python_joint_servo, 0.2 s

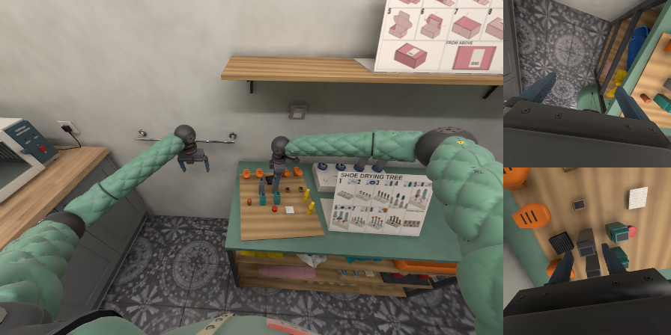R joints 82 32 -107 94 -100 70 -31, 781 -86 951, 0 -1 -100, -99 -12 0, 53. L joints 39 45 -41 102 58 -103 41, 759 331 1006, 0 0 -100, 6 -100 0, 110. Torso joints 875. Base. Camera 148 8 1637, 71 4 -70, 6 -100 0
right.servo_j([1.428, 0.551, -1.863, 1.648, -1.738, 1.218, -0.548])
right.gripper.move(0.053)
left.servo_j([0.675, 0.784, -0.714, 1.781, 1.007, -1.791, 0.723])
left.gripper.move(0.110)
torso.move(0.875)
base.move(0.000, 0.000, 0.000)

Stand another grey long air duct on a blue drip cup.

right.servo_j([1.394, 0.540, -1.872, 1.618, -1.763, 1.191, -0.553])
